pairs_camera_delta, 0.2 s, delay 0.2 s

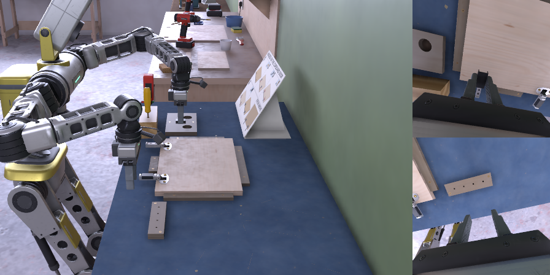R -203 116 1345, -1 92 39, 2 39 -92, 45. L -95 -68 1849, -2 92 40, 3 40 -92, 20. Base. Camera 1647, 1 -92 -40

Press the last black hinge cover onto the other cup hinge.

R: position x=+0 y=+0 z=+0 | L: position x=-62 y=+25 z=+33 rotation rx=+0.0 ry=+0.0 rz=+0.0 grip=-20 | base forward=+0 left=+0 turn_left=+0.0
